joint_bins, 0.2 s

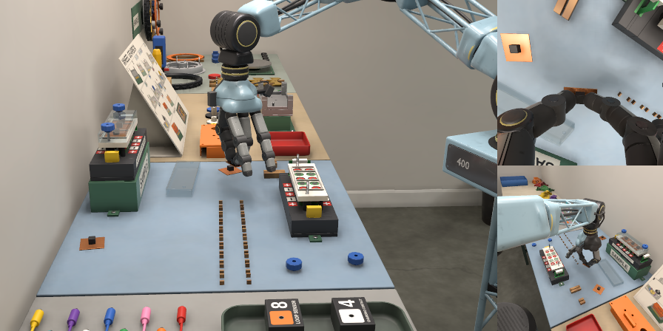R joints 90 64 81 110 -68 74 -83, 550 -378 88, 1 0 -100, -13 99 -1, 8, tips 0 -17 176, 30 106 171, 0 14 177, -30 108 169. Torso joints 477. Camera 1043 862 558, -37 -86 -35, -92 39 0

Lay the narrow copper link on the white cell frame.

139 126 146 144 132 137 84 0 128 128 128 128 126 129 128 128 128 128 124 130 128
